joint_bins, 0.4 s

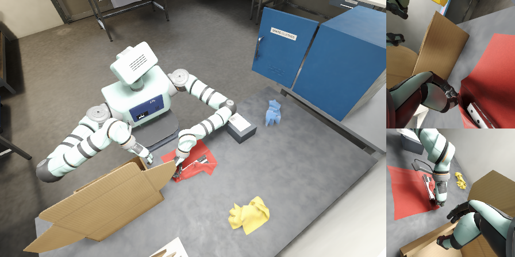R joints 89 73 -43 136 126 -108 92, 389 -140 182, -15 -8 -99, 87 47 -17, 40, tips 12 13 105, 18 65 106, 3 65 105. L joints 81 42 -63 112 87 -68 9, 474 -36 43, 31 0 -95, 2 100 0, 0, tips 13 -34 103, 17 -46 104, 4 -47 105. Torso joints 176. Base. Camera 884 -138 925, -54 28 -79, 54 84 -7

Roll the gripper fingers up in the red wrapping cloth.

128 128 128 128 128 128 128 126 128 128 128 128 128 128 128 128 128 122 128 125 145 102 126 145 0 128 128 128 128 128 128 128 128 128 128 128 128 128
